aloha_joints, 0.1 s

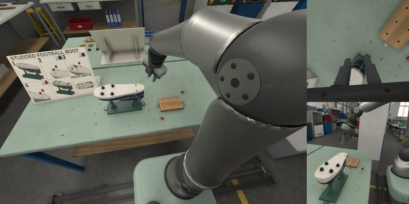R joints -47 0 -40 117 4 44 58, 484 67 218, 32 8 -94, -74 -60 -30, 26. Torso joints 448. Camera 6 138 632, 60 -10 -79, -16 -99 0
[-0.822, 0.003, -0.694, 2.036, 0.064, 0.773, 1.005, 0.23, 0.448]

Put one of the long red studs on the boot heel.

[-0.724, 0.057, -0.737, 2.052, 0.239, 0.757, 0.424, 0.23, 0.448]
